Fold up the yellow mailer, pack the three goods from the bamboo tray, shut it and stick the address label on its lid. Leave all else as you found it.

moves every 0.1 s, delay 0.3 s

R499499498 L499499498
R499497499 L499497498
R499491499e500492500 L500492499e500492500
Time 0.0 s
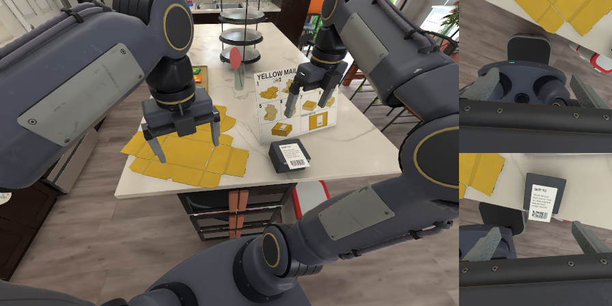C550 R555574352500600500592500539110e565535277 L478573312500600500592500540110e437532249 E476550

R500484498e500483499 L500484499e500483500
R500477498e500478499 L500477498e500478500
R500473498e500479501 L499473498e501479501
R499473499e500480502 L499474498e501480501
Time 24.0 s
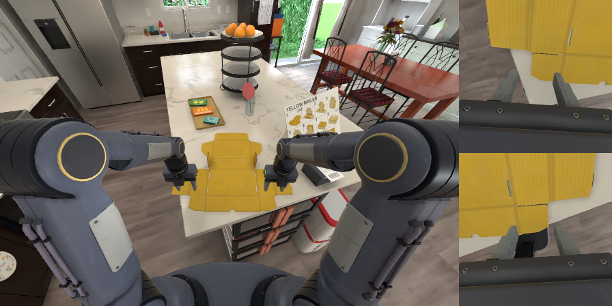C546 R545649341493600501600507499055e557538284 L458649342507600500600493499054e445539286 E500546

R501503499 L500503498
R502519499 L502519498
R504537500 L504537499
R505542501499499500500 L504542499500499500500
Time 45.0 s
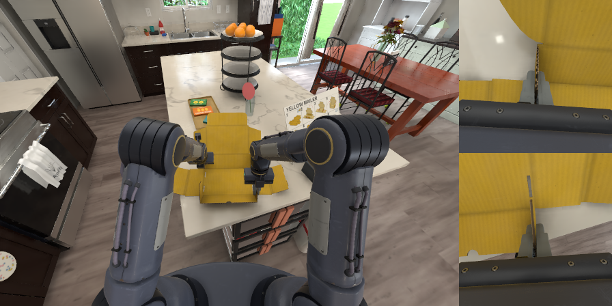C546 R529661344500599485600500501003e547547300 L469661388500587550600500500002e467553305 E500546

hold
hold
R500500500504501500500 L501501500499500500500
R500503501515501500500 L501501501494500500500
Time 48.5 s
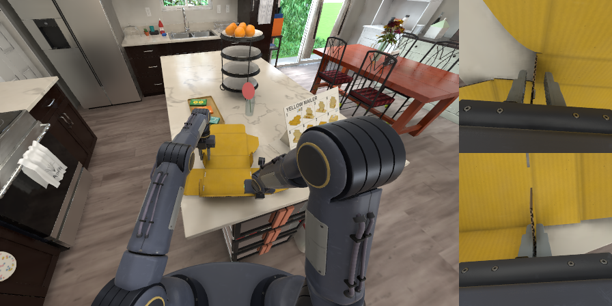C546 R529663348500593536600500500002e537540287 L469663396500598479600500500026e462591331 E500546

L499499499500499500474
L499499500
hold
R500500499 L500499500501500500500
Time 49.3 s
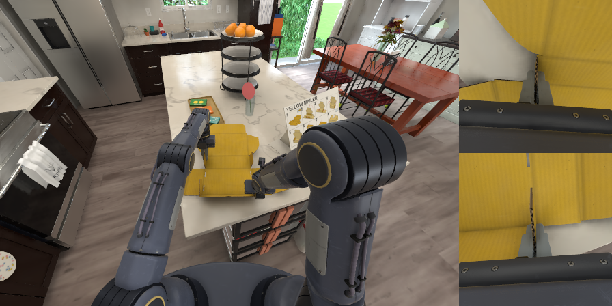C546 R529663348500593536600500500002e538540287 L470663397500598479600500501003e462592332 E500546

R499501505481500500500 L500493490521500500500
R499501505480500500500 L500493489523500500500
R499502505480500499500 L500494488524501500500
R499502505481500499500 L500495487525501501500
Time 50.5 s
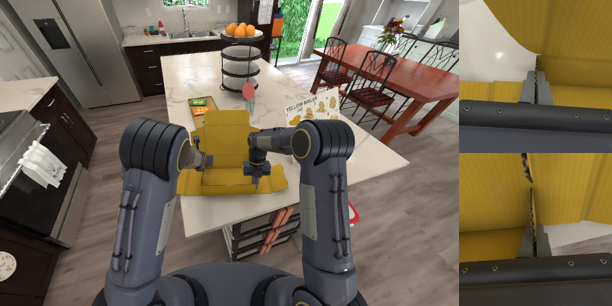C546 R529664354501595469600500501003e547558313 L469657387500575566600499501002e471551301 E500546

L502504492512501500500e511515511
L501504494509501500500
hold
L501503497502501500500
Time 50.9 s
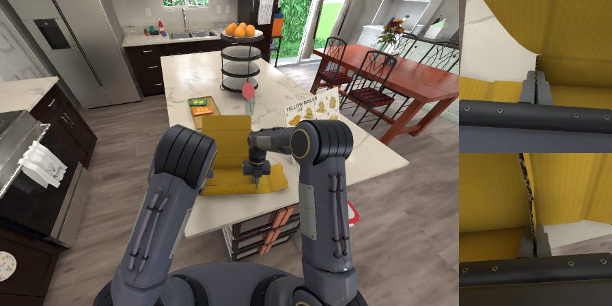C546 R529664354501595469600500501003e546559313 L469658383499550587600500501002e483558303 E500546

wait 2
R498500499499500501540
R498500499499500501540
R498500499499501500540
R498500499499501500540
R499500499499501500540
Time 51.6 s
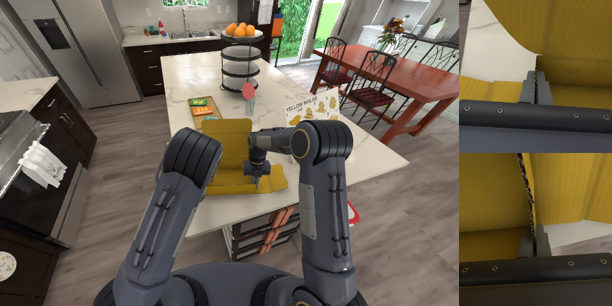C546 R529664354500595469600500502003e546559314 L469658382499546589600500502002e484559304 E500546

R500499500500500500539
hold
R499499499
hold
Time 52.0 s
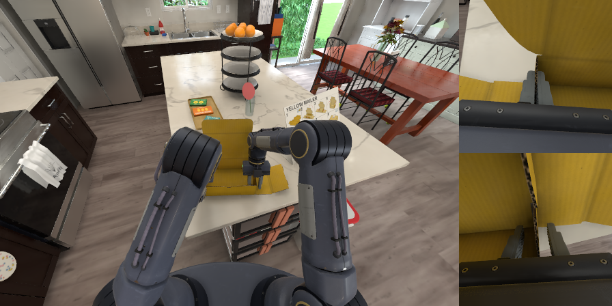C546 R529664354500595468600500501043e546559314 L469658382500546589600500500002e483558303 E500546

hold
R500498499
R500482499504500500500
R502461499508500500500
R512455504511500501500
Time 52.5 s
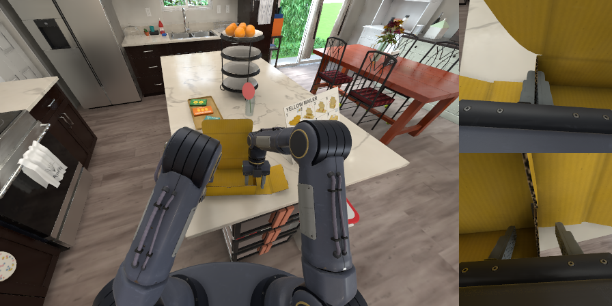C546 R529664354500595468600500501060e546559314 L469658382500546589600500500002e483558303 E500546

R525462510511500501500
R537478517511501501500
R545493521510501501500
R549503521509500502500
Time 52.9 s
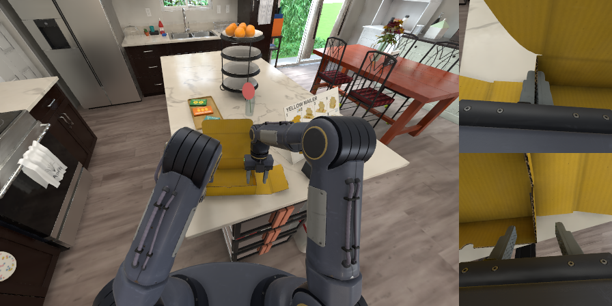C546 R532650356499598480600501501060e552549303 L470658382500546589600500500002e484558304 E500546

R550505521508500502500
R550508516506500501500
R550513511505500500500
R551517505
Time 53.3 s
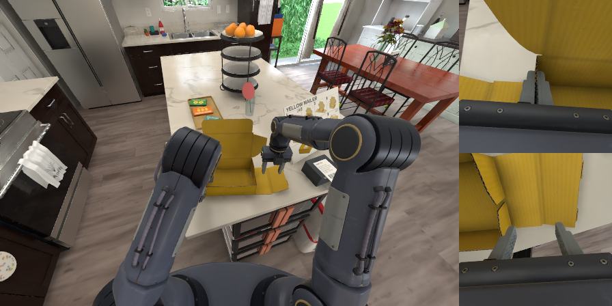C546 R552647364497600494600503501060e562548301 L469658382500546589600500500002e483558304 E500546

R548519501
R533514500
R513505499
hold
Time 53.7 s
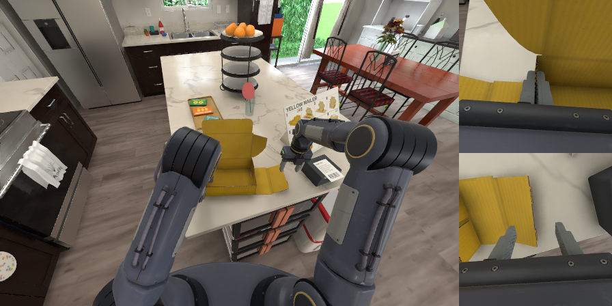C546 R573654369496600500600504501060e571553303 L469658382500546589600500500002e483558304 E500546

hold
hold
hold
hold
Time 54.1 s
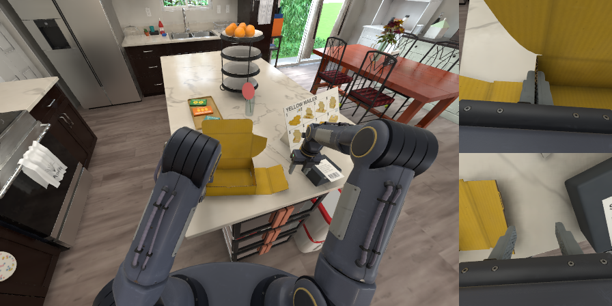C546 R579656369496600500600504501060e572554304 L469658382500546589600500500002e483558304 E500546

R498499499
hold
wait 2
R498514502500499500500
R498528504500498500500
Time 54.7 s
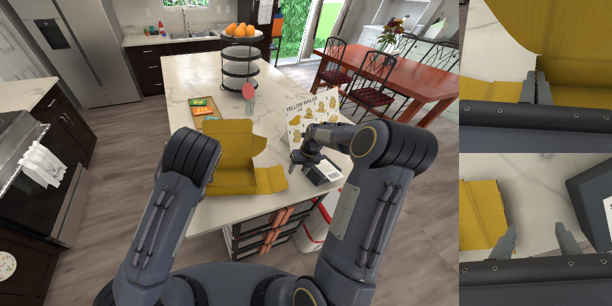C546 R579656369496600500600504501060e572554304 L469658382500546589600500500002e483558304 E500546

R497530503500498500500
R495521501
R491512499501500501500
R488506498500500502500
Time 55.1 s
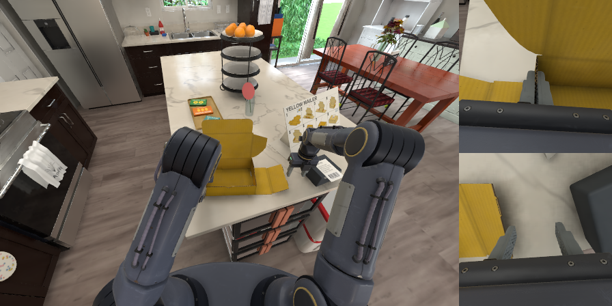C546 R579664370496600499600504502060e572556307 L469658382500546589600500500002e483558303 E500546

R488500498500500504500
R486497498500500507500
R482495498500500509500
R479493498499499511500
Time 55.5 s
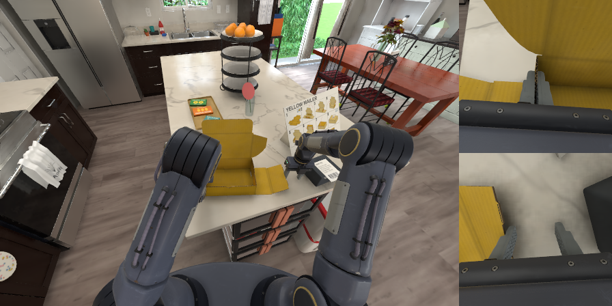C546 R575668370493600500600507503058e572559310 L469658382500546589600500500002e483558304 E500546

R478494498499499511500
R478496498499500510500
R478493498500500509500
R475490499500500509500
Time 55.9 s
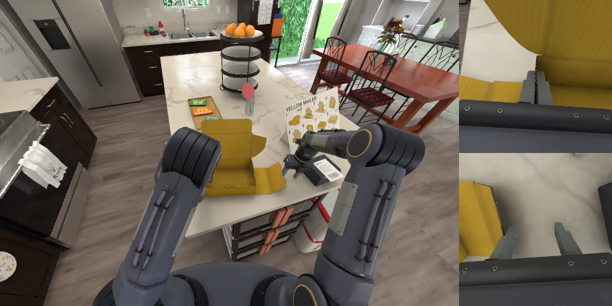C546 R570666370480598499598520503059e576559309 L469658382499546589600500501002e483558304 E500546

R476484498499500510500
R478479498500500511500
R474478498500500514500
R473481498499500516500
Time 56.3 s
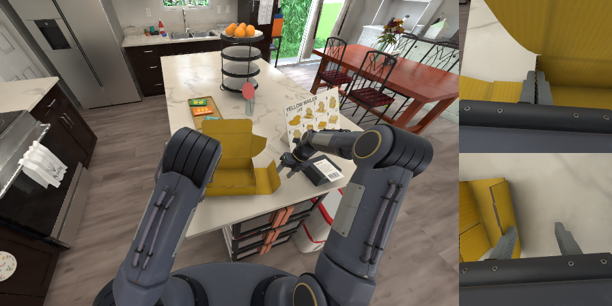C546 R561661370465594499594535503059e579559307 L469658381499546589600500501002e483558304 E500546

R470487498499500518500
R468494499500500519500
R467500499500500519500
R467502499500500518500
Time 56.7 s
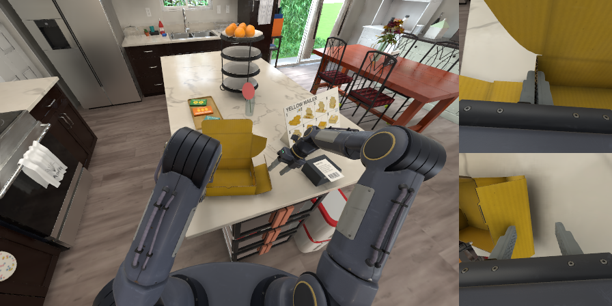C546 R550654369445583498583555502059e583560306 L469658382499546589600500501002e483558304 E500546

R468503500502500517500
R470504502505500514500
R474504501508500508500
R478502499509500502500
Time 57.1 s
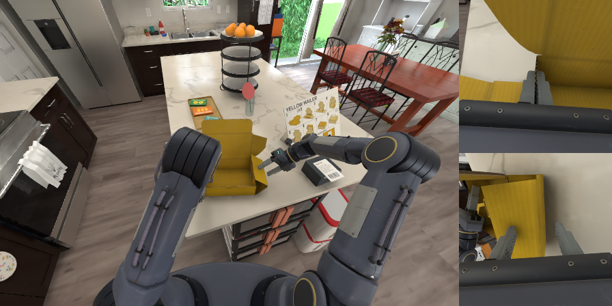C546 R538654369427568498568573503060e587565308 L469658382499546589600500501002e483558304 E500546

R481502499509501494500
R483504500509502487500
R488506501508503483500
R494507502508504482500
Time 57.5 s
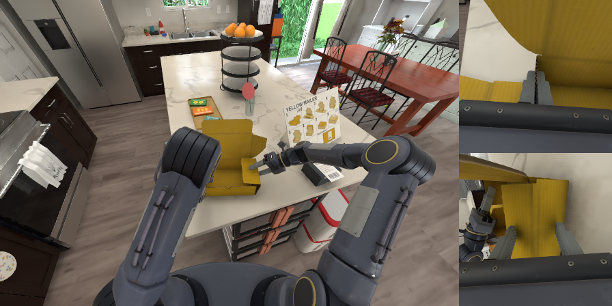C546 R526655370422562506562577513060e589567309 L469658381500546589600500501002e483558304 E500546

R495508502508504482500
R495509503508504482500
R495509503507505482500
R496509503507506483500
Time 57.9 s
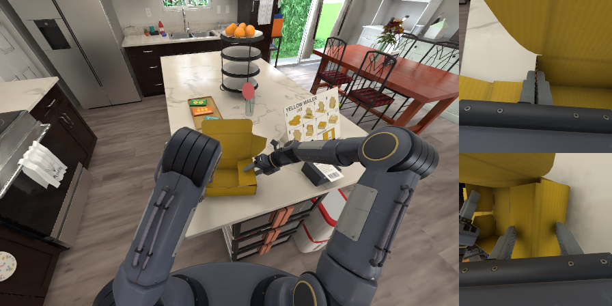C546 R524657371438576517578560517060e582561307 L469658382499546589600500501002e483558304 E500546

R496509502508506483500
R497508503508506484500
R497505502505504490500
hold
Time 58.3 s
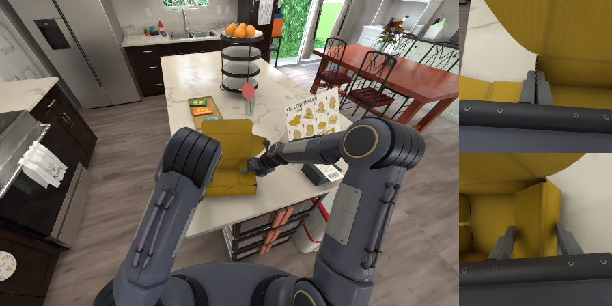C546 R522661372464588531593533515060e563552305 L469658382499546589600500501002e483558304 E500546

hold
hold
hold
R503499501503503494490
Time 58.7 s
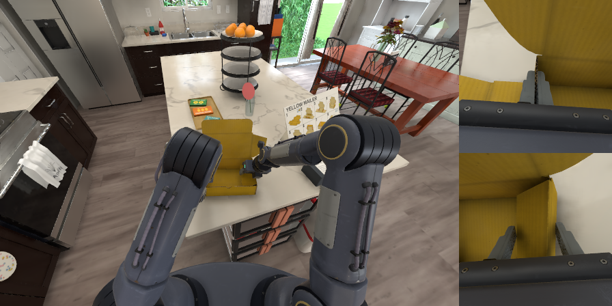C546 R522662373474589536596523513060e554550304 L469658382499546589600500501002e483558304 E500546

R508498502506506487490
R511497502508507484460
R513498502508507486460
R513499501508506491460
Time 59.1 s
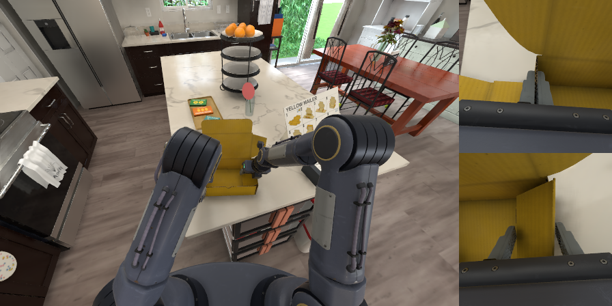C546 R523662373483590541598514510061e545548301 L469658382499546589600500501002e483558304 E500546

R511498500508504496490
R509499499505502499490
R504499499501501500490
R500499499500500500490
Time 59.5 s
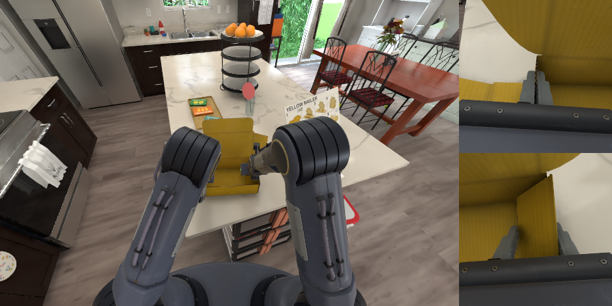C546 R527662374498585552600500504040e530548297 L471658381502545589600498499002e483558304 E500546

R500499499500500500474
hold
hold
hold
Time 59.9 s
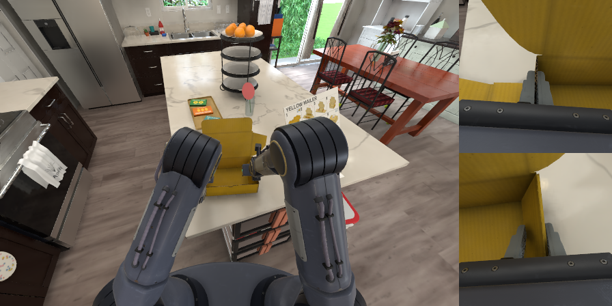C546 R528661374498585553600500504025e530548297 L470658381501545589600499500002e483559304 E500546

R499499499500500500500 L499499499500500500500
hold
hold
hold
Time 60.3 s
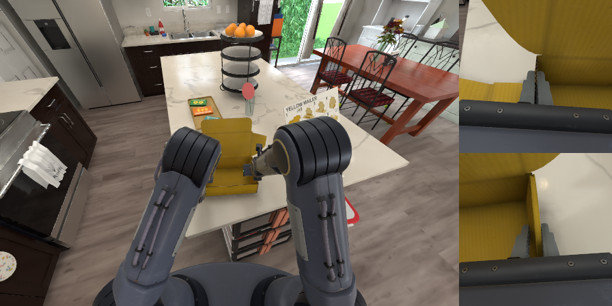C546 R528661373497585553600500504016e532547297 L469658381500545589600499500002e483558304 E500546

hold
hold
hold
hold
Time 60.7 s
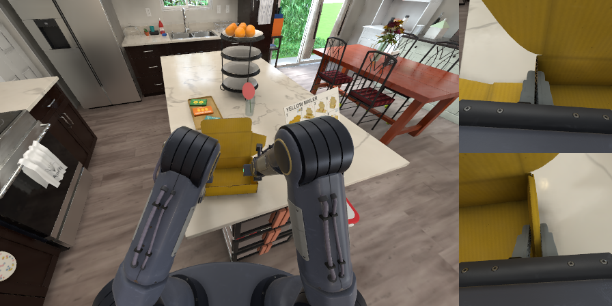C546 R528661373497585553600500504014e532547297 L469658381501545589600499500002e483558304 E500546

R498500499500501500500
R498501499500502500500
R498500500
hold
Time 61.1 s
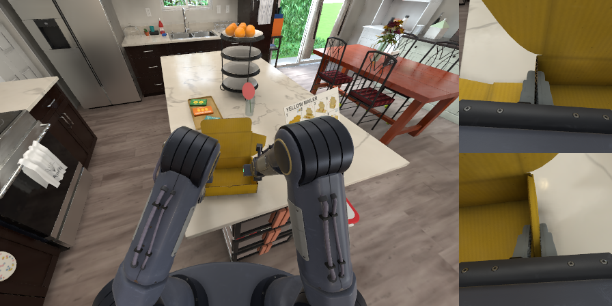C546 R528661373498585553600500504012e532547297 L469658381501545589600499500002e483558304 E500546

hold
hold
hold
hold
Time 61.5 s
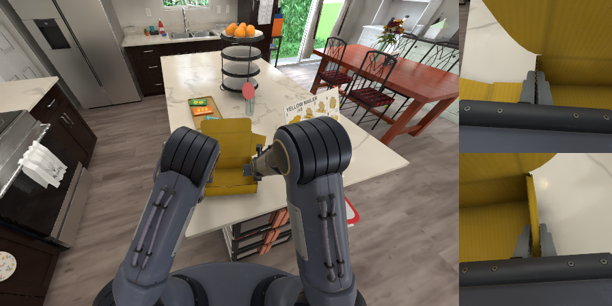C546 R528662373498585553600500503012e532547297 L469658381500545589600499500002e483558304 E500546

hold
hold
R498498499
R498497499
